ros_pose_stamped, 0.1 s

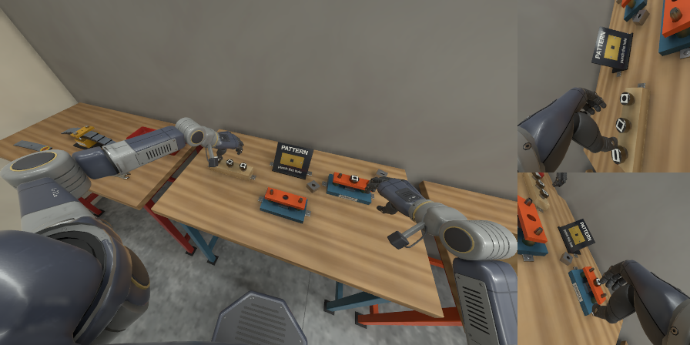R 477 -269 157, 42 -5 -90, 79 51 34, 42, tips 15 18 124, 21 75 126, 4 76 125, -12 76 122, -27 78 109. L 606 259 116, 30 21 -93, -64 77 -4, 63, tips 15 -8 125, 21 -85 126, 4 -86 126, -12 -86 122, -27 -85 110. Base. Camera 109 18 619, 64 15 -75, 23 -97 0
right_pose: {position: {x: 0.4766, y: -0.2694, z: 0.1571}, orientation: {x: 0.488, y: 0.845, z: 0.084, w: 0.201}}
right_gripper: {position: 0.0421}
right_thumb: {thumb_x: 0.0149, thumb_y: 0.0183, thumb_z: 0.1244}
right_index: {index_x: 0.0214, index_y: 0.0754, index_z: 0.1256}
right_middle: {middle_x: 0.0039, middle_y: 0.0756, middle_z: 0.1252}
right_ring: {ring_x: -0.0125, ring_y: 0.0759, ring_z: 0.1219}
right_little: {little_x: -0.0274, little_y: 0.0776, little_z: 0.1094}
left_pose: {position: {x: 0.6058, y: 0.2593, z: 0.1164}, orientation: {x: -0.339, y: 0.922, z: 0.047, w: 0.182}}
left_gripper: {position: 0.0627}
left_thumb: {thumb_x: 0.0149, thumb_y: -0.0079, thumb_z: 0.1247}
left_index: {index_x: 0.0210, index_y: -0.0853, index_z: 0.1257}
left_middle: {middle_x: 0.0040, middle_y: -0.0857, middle_z: 0.1257}
left_ring: {ring_x: -0.0124, ring_y: -0.0858, ring_z: 0.1218}
left_little: {little_x: -0.0266, little_y: -0.0853, little_z: 0.1102}
base: {forward: 0.0000, left: 0.0000, turn_left: 0.000}

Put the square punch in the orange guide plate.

right_pose: {position: {x: 0.4764, y: -0.2695, z: 0.1572}, orientation: {x: 0.488, y: 0.845, z: 0.085, w: 0.201}}
right_thumb: {thumb_x: 0.0151, thumb_y: 0.0184, thumb_z: 0.1244}
right_index: {index_x: 0.0215, index_y: 0.0758, index_z: 0.1256}
right_middle: {middle_x: 0.0040, middle_y: 0.0757, middle_z: 0.1251}
right_ring: {ring_x: -0.0124, ring_y: 0.0763, ring_z: 0.1219}
right_little: {little_x: -0.0273, little_y: 0.0770, little_z: 0.1094}
left_pose: {position: {x: 0.6092, y: 0.2664, z: 0.1096}, orientation: {x: -0.327, y: 0.927, z: 0.060, w: 0.172}}
left_thumb: {thumb_x: 0.0150, thumb_y: -0.0080, thumb_z: 0.1248}
left_index: {index_x: 0.0210, index_y: -0.0852, index_z: 0.1257}
left_middle: {middle_x: 0.0041, middle_y: -0.0862, middle_z: 0.1256}
left_ring: {ring_x: -0.0123, ring_y: -0.0862, ring_z: 0.1217}
left_little: {little_x: -0.0274, little_y: -0.0889, little_z: 0.1089}
base: {forward: -0.0001, left: 0.0002, turn_left: 0.000}
